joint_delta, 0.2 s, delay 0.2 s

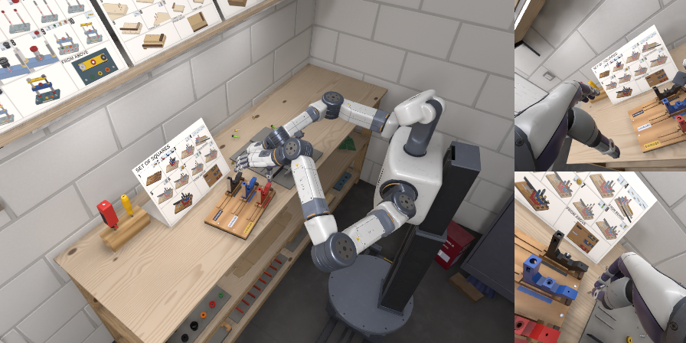R joints 94 11 -94 77 57 -78 79, 667 16 132, 4 0 -100, 99 -13 4, 0, tips 15 38 124, 16 54 125, 6 45 63, -10 43 56, -22 42 51. L joints 114 63 -80 111 73 -81 48, 559 279 362, 26 0 -97, -97 0 -26, 96, tips 15 12 123, 21 -106 124, 4 -106 125, -13 -107 122, -28 -104 102. Torso joints 667. Base. Camera 216 1123 1253, 26 -67 -70, -93 -36 -1

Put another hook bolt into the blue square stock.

R482386507402480502501500t501510497i501488495m500500500r500500500l501500500 L500498500500499500501500t500500500m500500500l500500500
